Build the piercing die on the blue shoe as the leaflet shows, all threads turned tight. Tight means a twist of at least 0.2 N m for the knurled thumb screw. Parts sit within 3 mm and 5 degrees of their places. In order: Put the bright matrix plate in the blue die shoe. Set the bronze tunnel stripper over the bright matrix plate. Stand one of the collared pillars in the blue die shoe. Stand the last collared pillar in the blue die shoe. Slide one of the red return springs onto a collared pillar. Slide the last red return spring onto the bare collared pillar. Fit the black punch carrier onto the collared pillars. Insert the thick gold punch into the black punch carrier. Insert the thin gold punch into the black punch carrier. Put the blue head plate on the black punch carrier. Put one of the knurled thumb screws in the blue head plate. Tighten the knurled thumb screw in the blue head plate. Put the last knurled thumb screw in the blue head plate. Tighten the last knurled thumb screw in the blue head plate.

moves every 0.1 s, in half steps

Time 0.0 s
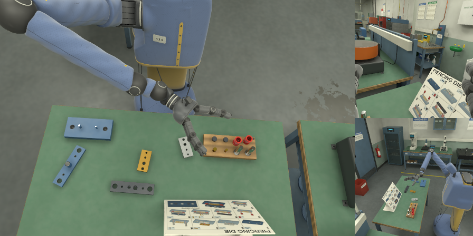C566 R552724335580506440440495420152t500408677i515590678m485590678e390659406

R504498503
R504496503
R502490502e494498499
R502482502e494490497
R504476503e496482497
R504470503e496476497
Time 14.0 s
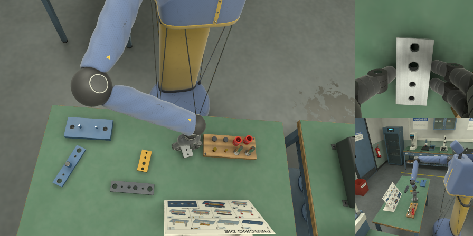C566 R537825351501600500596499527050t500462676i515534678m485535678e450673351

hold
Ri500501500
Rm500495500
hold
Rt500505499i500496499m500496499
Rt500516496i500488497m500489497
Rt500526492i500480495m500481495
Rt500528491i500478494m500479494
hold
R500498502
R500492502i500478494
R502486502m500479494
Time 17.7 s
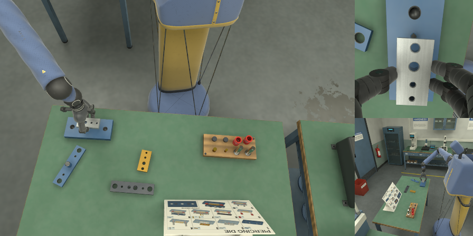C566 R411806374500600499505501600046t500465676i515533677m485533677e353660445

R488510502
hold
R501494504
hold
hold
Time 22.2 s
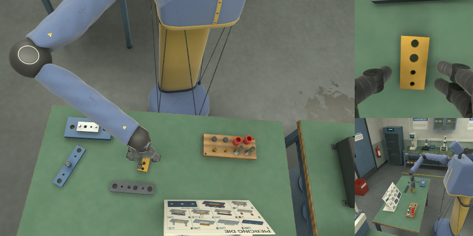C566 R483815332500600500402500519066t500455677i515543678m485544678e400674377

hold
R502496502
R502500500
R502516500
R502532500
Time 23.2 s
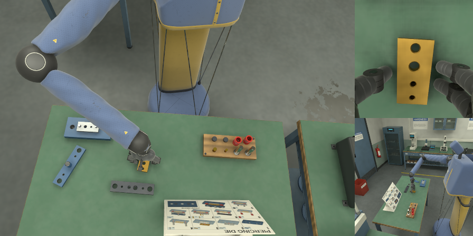C566 R483825332500600500402500519066t500455677i515543678m485543678e403680376

R502502502
R502502502500500500500
hold
Rt500504500i500496500m500496500
Rt500505500i500495500m500495500
hold
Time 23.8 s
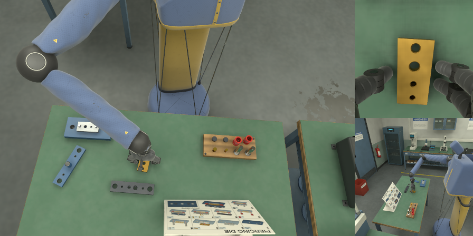C566 R483825332500600500402500519063t500456677i515541678m485542678e403680375

Rt500505500i500495500m500495500
Rt500505500i500495500m500495500
Rt500505500m500495500
Rt500505500i500495500m500495500
Rt500506500i500495500m500495500
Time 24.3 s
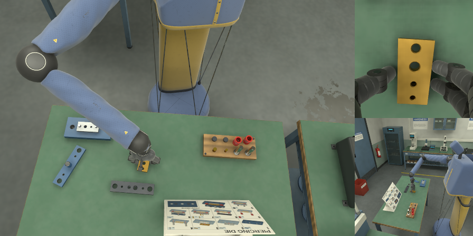C566 R483825332500600500402500519053t500461677i515536678m485538678e403680376

Ri500501500m500495500
Rt500506500i500501500m500495500
Rt500505498i500496499m500496499
Rt500515495i500487497m500488497
Rt500525492i500479495m500480495
Rt500528490i500478494m500478494
Ri500478494m500478494
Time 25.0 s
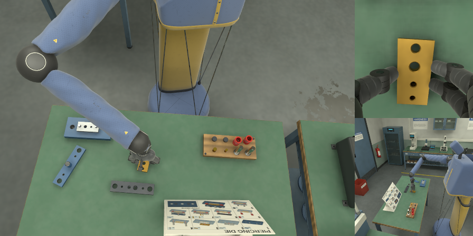C566 R483825332500600500402500519046t500466676i515534677m485534677e403680375

R502496502
R502492502
R502486502t500528491
R499480504
R497472506498504500500
R488468510496508499500
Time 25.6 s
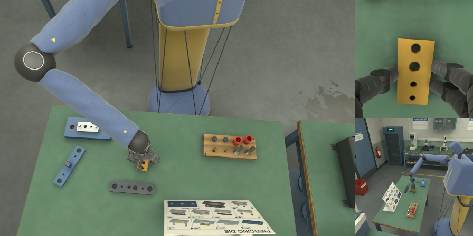C566 R483823332500600500402500520046t500466676i515534677m485534678e401679377

R468462523490518500500
R446462536480530501500e430478558
R428466547467540501500e415476578
R418468556460546500500e399486601
R411470561458548497500e403498616
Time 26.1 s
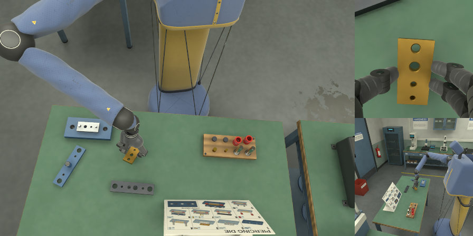C566 R467814341497597477412508547046t500466676i515534677m485534678e382673394

R405472564458552497500e403502624
R401474565471556493500e420496621
R395474564485558490500
R393474560506558485500
R396478558524556479500
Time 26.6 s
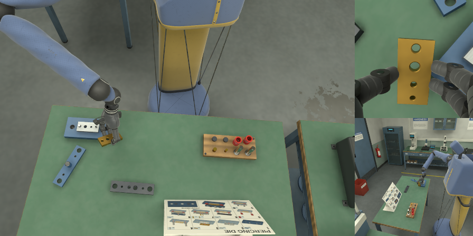C566 R438808358486592463449525582045t500466676i515534678m485534678e361671426

R398480555534556475500
R403484549538552476500
R414488543534546479500
R429494537527540482500
R451504529518528489500
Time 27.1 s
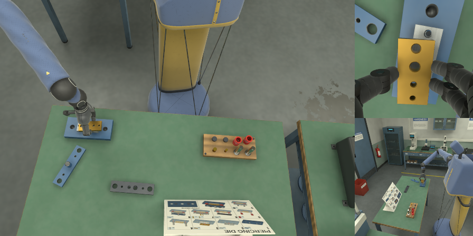C566 R412806372498600496497504600045t500466676i515534677m485534678e353665446

R473512518509516497500
R489510508504508501500
R498500502
hold
hold
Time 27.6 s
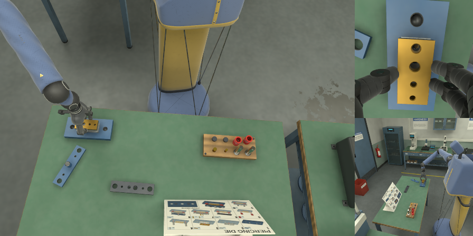C566 R408809374500600500505500600045t500466676i515534678m485534678e352665447

hold
R502498502
R502504502
R502506500
R502504500
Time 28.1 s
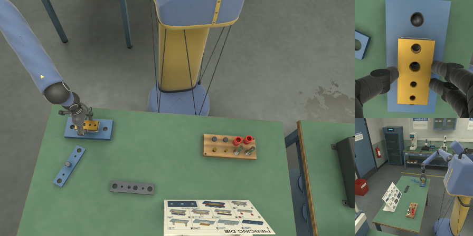C566 R408811373500600500504500600045t500466676i515534678m485534678e353666446

R502504502500500498500
R501506504
R502508502500500500500
R502510502
hold
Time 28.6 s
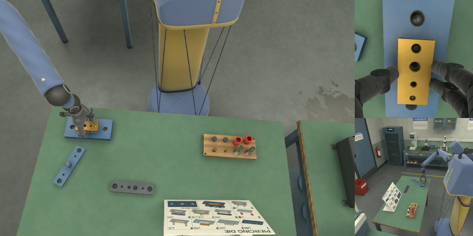C566 R408815374501600501504499600045t500466676i515534677m485534678e353667444

hold
R504498503t500520494i500483496m500483496
R504496503t500507498i500494499m500494499
R502494502t500499500i500501500m500501500
R502490502t500498500i500502500m500502500
R504472501t500497500i500503500m500503500
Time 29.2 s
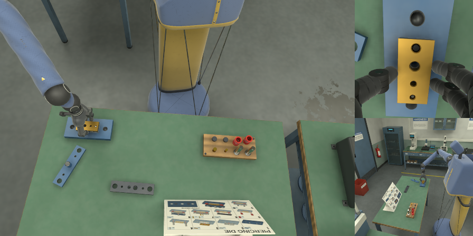C566 R408813374501600501504499600050t500464676i515536678m485536678e353667445

R510456502t500497500i500504500m500504500
R533452499495500503500t500495500
R561458496489500508500e505494481
R595462491478500513500
R620464487467500515500
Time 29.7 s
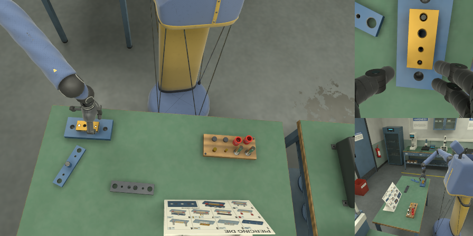C566 R424802371494599488504512599058t500459676i515540678m485540678e354665442

R627470488462500512500
R629474488460500508500e532518424
R625476489467498503500e540518413
R628476486476498496500e549520407
R626480486487498492500e555520406
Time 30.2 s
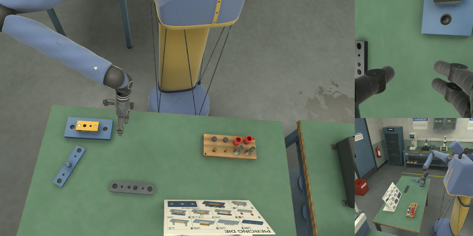C566 R459796366491591460503541591059t500459676i515540678m485540678e365670417

R628480484494496489500e564514405
R628482484496496487500e565510409
R628482484498498486500e570508414
R628482484500498486500
R626482484500496488500
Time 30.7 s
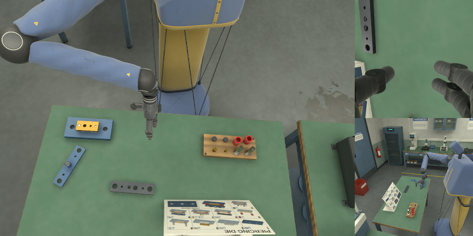C566 R494791361503590458506542590059t500459676i515540678m485540678e387674389

R628484484500496488500
R630486482500498488500e586510429
R628486484500498488500e587504435
R626486484500498488500e582506444
R628488484502498488500
